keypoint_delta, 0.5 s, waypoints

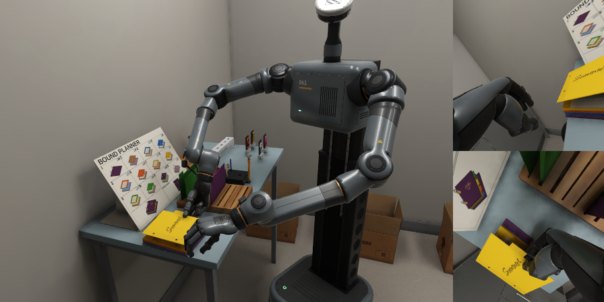R -171 575 901, -42 28 -86, 10 96 26, 0, tips 17 43 122, 24 54 124, 6 54 124, -14 43 56. L -112 560 710, -50 86 -4, 83 50 27, 26, tips 17 -26 124, 25 -68 125, 6 -68 125, -14 -68 121. Base. Camera 639, -2 35 94, 100 5 0

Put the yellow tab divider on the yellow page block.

R496483491502534510504532515t507534479i498478489m500481488r500500500 L500500500496498499504502501t500500500i500500500m500500500r500500500
